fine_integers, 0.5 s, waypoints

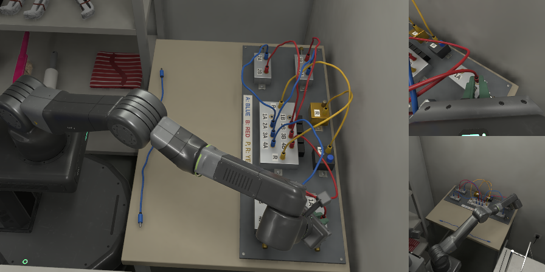R 835 -286 872, 55 45 -70, 63 -77 0, 9. Base. Camera 584 -811 1948, -3 57 -82, 100 5 0
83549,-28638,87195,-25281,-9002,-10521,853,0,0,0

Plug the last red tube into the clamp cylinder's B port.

83512,-28631,86193,-25262,-9015,-10605,50,-1,-10,0
